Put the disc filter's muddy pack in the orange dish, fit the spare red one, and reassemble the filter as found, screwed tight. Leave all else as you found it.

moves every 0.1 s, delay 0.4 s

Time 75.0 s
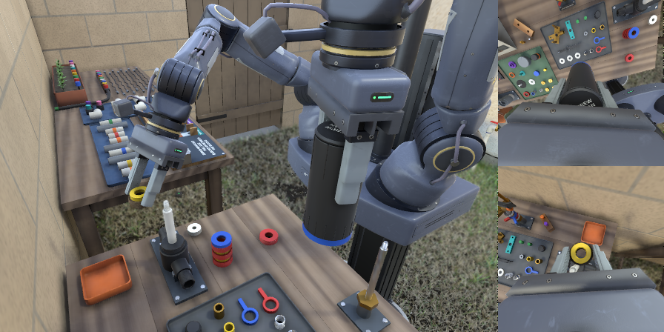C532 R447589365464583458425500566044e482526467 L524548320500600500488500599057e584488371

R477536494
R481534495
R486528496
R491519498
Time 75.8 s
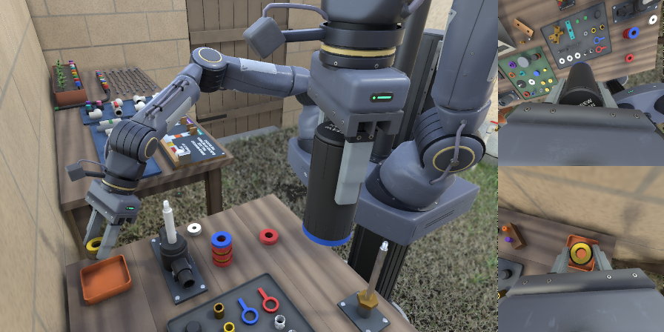C532 R424616358464583458425500566044e475550455 L524548320500600500488500599057e585488371

R501499501
hold
hold
hold
R502504500500498500500
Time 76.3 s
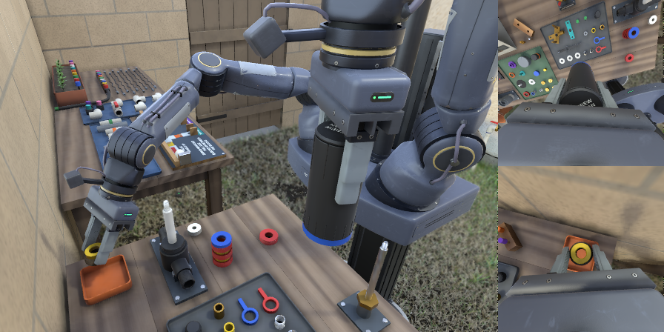C532 R423618358463583458425500566044e475552454 L524548320500600500488500599057e585488371

R503511498500497500500
R504520496499496501500
R505527496499495501500
R504527498e498521498
R502524500500498500500
R501516501
R500508501500500500500
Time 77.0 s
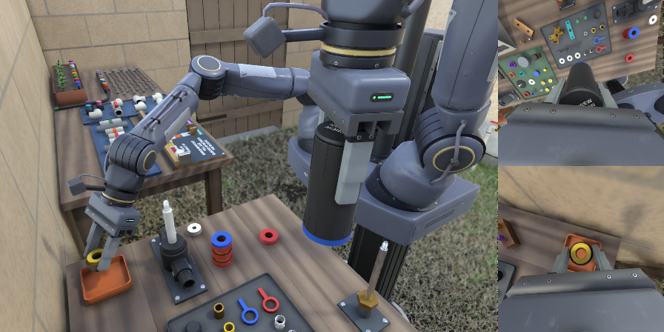C532 R424623357465583456422500563044e474555453 L524548320500600500488500599057e585488371

hold
R501499500500500500510
R501499500500500500508
hold
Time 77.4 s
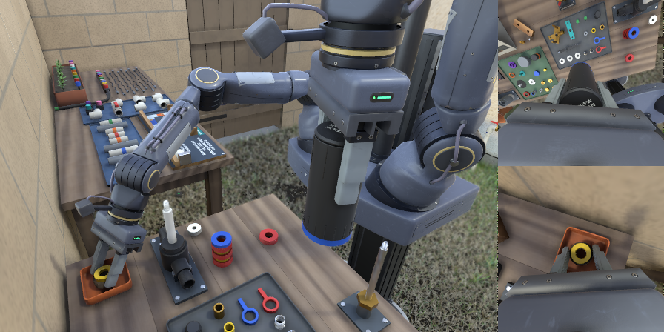C532 R424634356466583455420500560044e474562452 L524548320500600500488500599057e585488371

R501499501
hold
hold
hold
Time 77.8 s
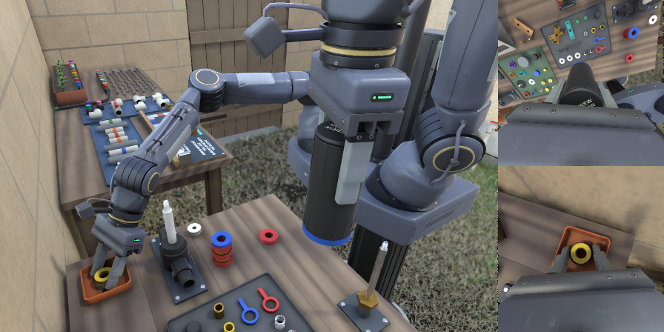C532 R424634356466583455420500560052e474563452 L524548320500600500488500599057e585488371

hold
hold
hold
R501496501
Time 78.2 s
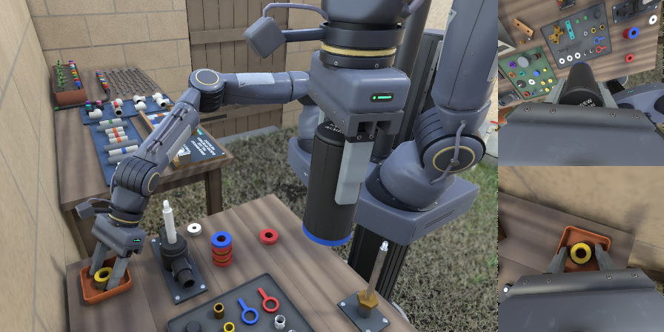C532 R424634356466583455420500560052e474563452 L524548320500600500488500599057e585488371

R501492501
R501490501
R502491501
hold
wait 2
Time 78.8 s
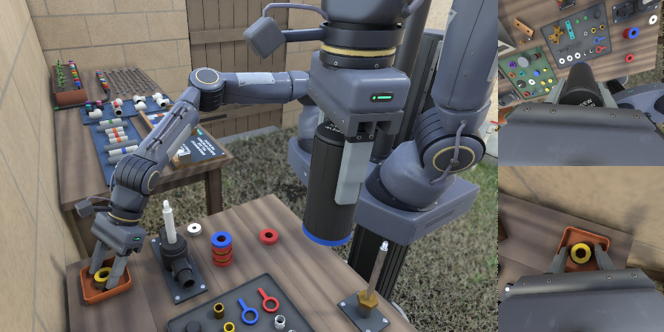C532 R424633356466583455420500560052e474562452 L524548320500600500488500599057e585488371

R500499501500500500478
hold
hold
R501499501
hold
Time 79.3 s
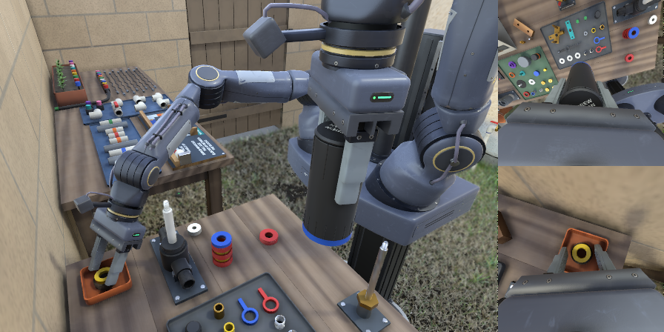C532 R425631356466583455420500560052e474561453 L524548320500600500488500599057e585488371

hold
hold
hold
R502491501
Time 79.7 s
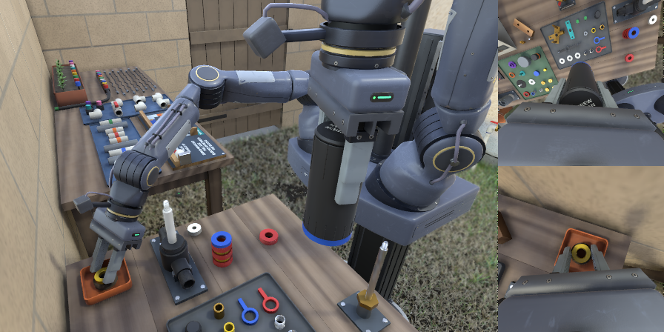C532 R424631356466583455420500560036e474561453 L524548320500600500488500599057e585488371

R503481502
R507467503
R512456505500501500500
R517450508e503469514
R521449510500501500500e504469516
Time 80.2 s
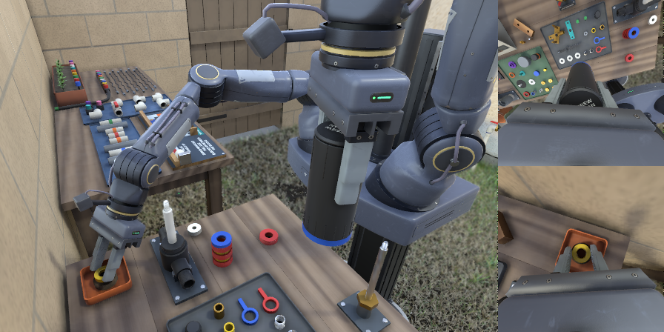C532 R425629357466583455420500560036e474560453 L524548320500600500488500599057e585488371

R525451512
R530456513
R535462515
R540467517500501500500
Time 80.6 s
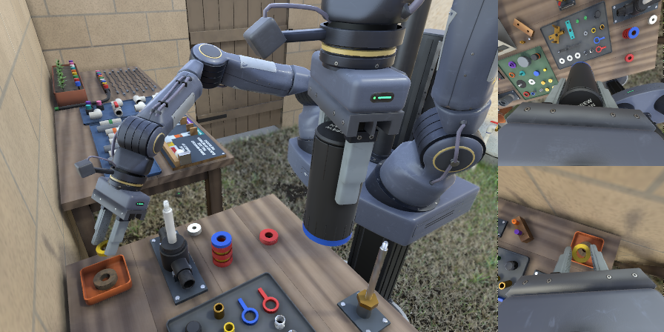C532 R430610359466583455421500561036e475548457 L524548320500600500488500599057e585488371

R544476519e513471520
R548484521500501499500e513475519
R548495522e513478516
R548505521501501500500e513480512
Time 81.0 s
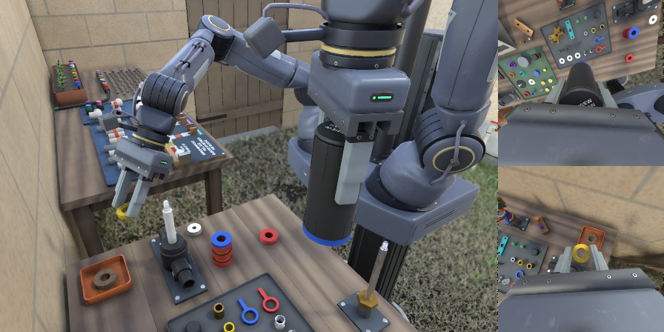C532 R444592365465582455421500561036e479532466 L524548320500600500488500599057e585488371

R549514521e511484508
R548521520e509489503
R547526521500501499500e506492499
R546527520e504496494
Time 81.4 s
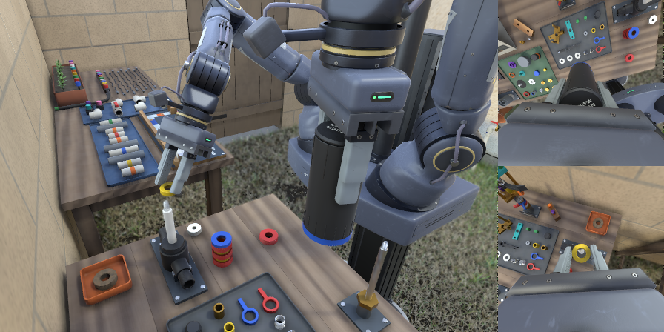C532 R464587373464582456422500563036e485520474 L524548320500600500488500599057e584488371

R546527520e501499489
R546528520500501500500e499503484
R545527519e497507478
R545527520e496512472
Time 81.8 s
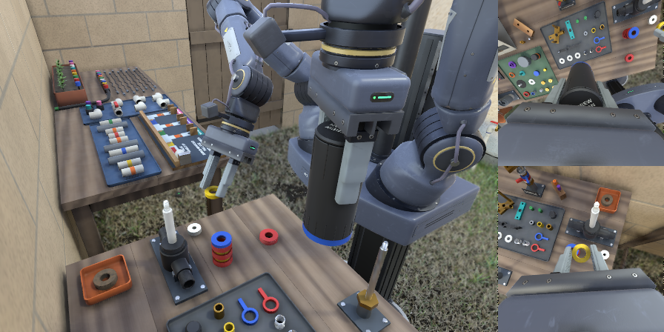C532 R484596382464583457423500564036e489514476 L524548320500600500488500599057e584488371

R543525519500501499500e496514468
R541524517e496517464
R529517512501501500500
R518511509
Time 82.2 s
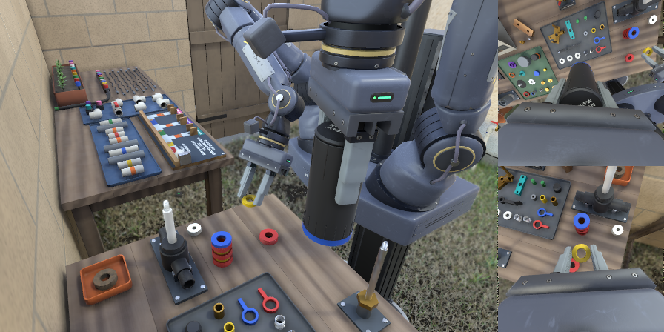C532 R503608390463582457423500564036e489515470 L524548320500600500488500599057e584488371

R509505505
hold
hold
hold
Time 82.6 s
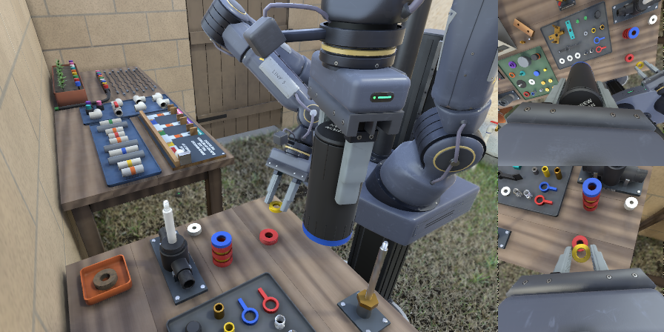C532 R518617396463583458424500565036e488521455 L524548320500600500488500599057e584488371

hold
hold
R501499501499500500500
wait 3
R498504497
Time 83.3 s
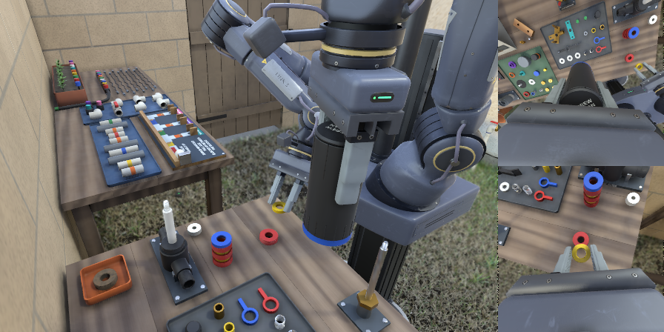C532 R520618396463583458424500565036e488522453 L524548320500600500488500599057e584488371

R494509493
R489516487
R487521483
R488524485
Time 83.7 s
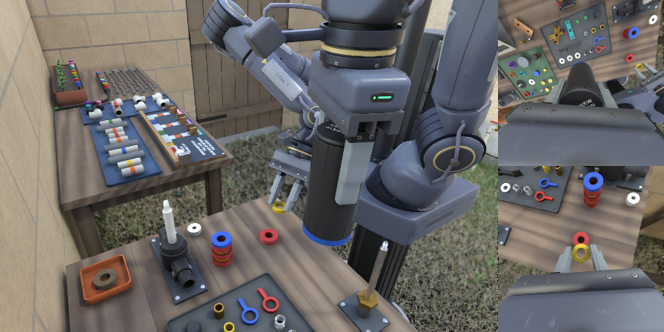C532 R520618396463583457424500565036e488522453 L524548320500600500488500599057e584488371

R492521490e492522491
R496515495500501500500e494517494
R499508499
R500503501500500500500
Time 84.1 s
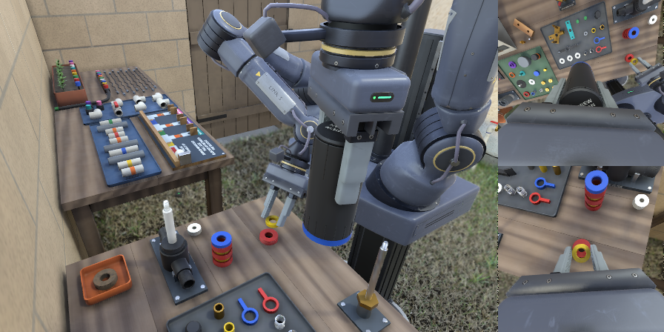C532 R515626390463583457424500565036e485528450 L524548320500600500488500599057e584488371

R501500501500500500520
hold
hold
hold
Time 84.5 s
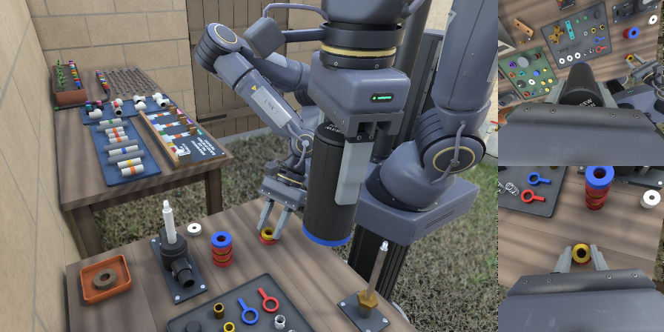C532 R513632388463583458425500566036e483535446 L524548320500600500488500599057e584488371

hold
hold
hold
R500500501
